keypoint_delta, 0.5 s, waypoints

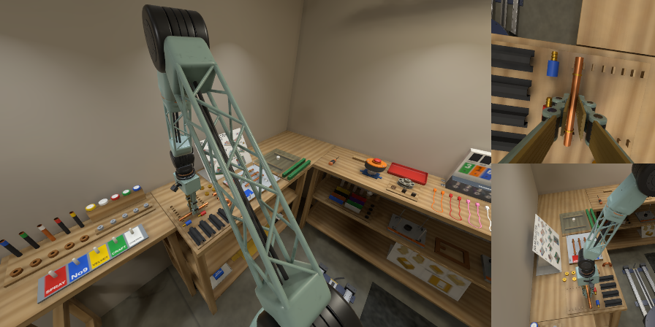R -292 724 665, -1 100 0, -70 0 71, 14. Base. Camera 759, 0 53 85, 100 0 0

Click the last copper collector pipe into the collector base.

R499482502492500509512500491
